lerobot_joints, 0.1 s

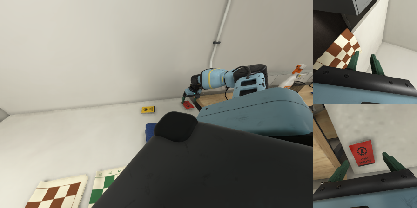R joints 61 98 -76 69 105 -53 10, 279 -783 917, 15 -12 -98, 65 76 1, 100. L joints 75 50 -96 144 -4 -96 3, 412 185 981, 87 3 -50, 50 -1 87, 34. Torso joints 486. Base. Head -55 38. Camera 104 -71 1421, 45 -65 -62, -82 -57 0
{"right_j1.pos": 61.4, "right_j2.pos": 98.0, "right_j3.pos": -76.2, "right_j4.pos": 69.5, "right_j5.pos": 105.3, "right_j6.pos": -53.5, "right_j7.pos": 9.7, "right_grip.pos": 91, "left_j1.pos": 75.5, "left_j2.pos": 49.9, "left_j3.pos": -95.8, "left_j4.pos": 143.8, "left_j5.pos": -3.9, "left_j6.pos": -95.6, "left_j7.pos": 3.0, "left_grip.pos": 31, "t1.pos": 485.7, "forward.pos": 0.0, "left.pos": 0.0, "turn_left.pos": 0.0, "pan.pos": -55.0, "tilt.pos": 38.1}

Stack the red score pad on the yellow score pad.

{"right_j1.pos": 61.2, "right_j2.pos": 95.2, "right_j3.pos": -76.7, "right_j4.pos": 64.9, "right_j5.pos": 106.5, "right_j6.pos": -53.1, "right_j7.pos": 6.6, "right_grip.pos": 91, "left_j1.pos": 75.5, "left_j2.pos": 49.9, "left_j3.pos": -95.8, "left_j4.pos": 143.8, "left_j5.pos": -3.9, "left_j6.pos": -95.6, "left_j7.pos": 3.0, "left_grip.pos": 31, "t1.pos": 485.7, "forward.pos": 0.0, "left.pos": 0.2, "turn_left.pos": 0.0, "pan.pos": -54.9, "tilt.pos": 38.1}
